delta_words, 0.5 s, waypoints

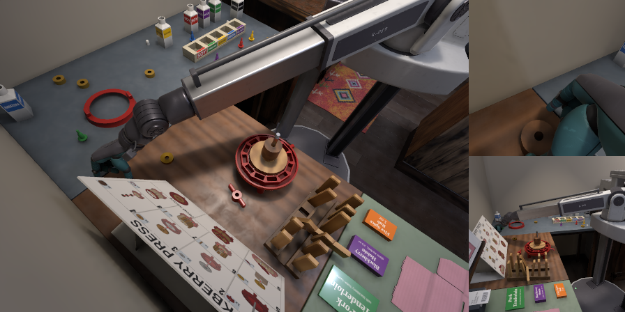R -275 595 270, -6 90 -42, -99 0 14, 39, tips 15 7 122, 15 87 122, 6 36 87, -9 31 79, -18 32 70. Base. Camera 641, 9 85 53, 99 -10 0

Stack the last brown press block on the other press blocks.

R down 26 tipaway 0 close 7t500504500i500493500m500500500r500500499l500500500
